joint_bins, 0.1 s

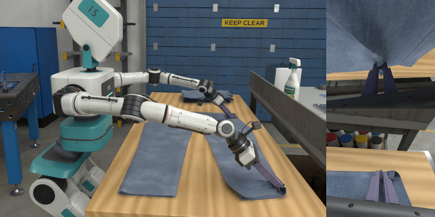R joints 96 25 -124 37 -79 32 24, 816 -361 20, 72 -8 -69, -10 -99 0, 8. L joints 91 43 -101 57 64 -49 49, 752 447 19, 65 25 -72, -36 93 0, 12. Torso joints 216. Base. Camera 521 -1308 517, -9 96 -26, 99 10 1

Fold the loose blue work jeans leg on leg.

128 128 128 128 128 128 129 12 128 128 128 129 127 128 129 14 128 128 128 128
